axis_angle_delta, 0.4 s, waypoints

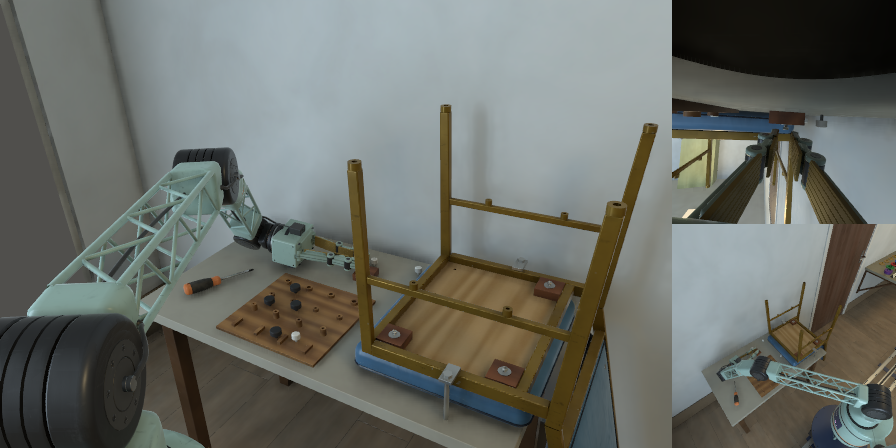R 799 -529 51, -60 -79 -11, 79 -61 7, 22. Base. Camera -447 -189 803, 87 -20 -44, -25 -97 -6

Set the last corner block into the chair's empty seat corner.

position: -0.6 -0.2 3.1; rotation: 0.14 -0.97 -0.21 7.3; gripper: 6.2
base: 0.0 0.0 0.0
